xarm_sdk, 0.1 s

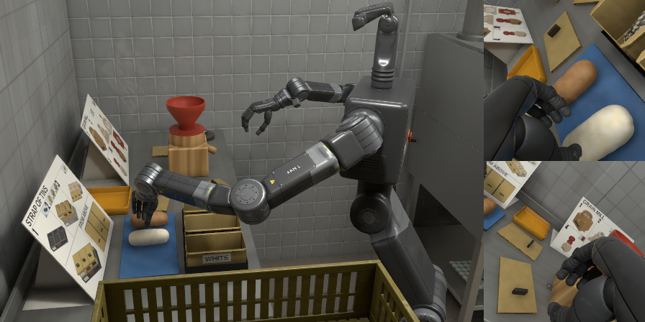R 453 -177 240, 31 17 -93, 82 45 36, 30, tips 15 25 124, 21 70 125, 4 69 125, -12 70 121, -27 72 109. L 616 320 88, 16 10 -98, -51 86 0, 35, tips 14 -22 125, 21 -72 126, 4 -72 125, -12 -73 122, -27 -75 109. Base. Camera -157 1485 900, 33 -85 -41, -93 -37 1
right.set_servo_cartesian([453.3, -176.6, 239.8, 159.0, 0.2, 118.8])
right.set_gripper_position(264)
right.move_thumb(15.0, 24.5, 124.1)
right.move_index(20.7, 69.6, 125.2)
right.move_middle(4.2, 69.2, 125.0)
right.move_ring(-12.4, 69.6, 121.2)
right.move_little(-27.3, 71.7, 109.5)
left.set_servo_cartesian([615.5, 319.7, 88.0, 180.0, 10.8, -149.6])
left.set_gripper_position(314)
left.move_thumb(14.5, -21.8, 124.5)
left.move_index(20.9, -72.4, 125.7)
left.move_middle(4.0, -72.2, 125.3)
left.move_ring(-12.4, -72.7, 122.1)
left.move_little(-27.1, -74.8, 109.4)
base.move(0.0, 0.0, 0.0)

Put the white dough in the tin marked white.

right.set_servo_cartesian([452.9, -176.7, 239.9, 159.0, 0.2, 118.8])
right.move_thumb(14.9, 24.6, 124.1)
right.move_index(21.1, 70.1, 125.4)
right.move_ring(-12.4, 68.9, 121.2)
right.move_little(-27.6, 71.4, 109.3)
left.set_servo_cartesian([616.6, 322.3, 86.9, 180.0, 10.8, -149.3])
left.set_gripper_position(316)
left.move_thumb(14.6, -21.7, 124.5)
left.move_index(21.4, -72.5, 125.8)
left.move_middle(4.0, -72.3, 125.2)
left.move_ring(-12.4, -72.8, 122.1)
left.move_little(-27.1, -75.0, 109.4)
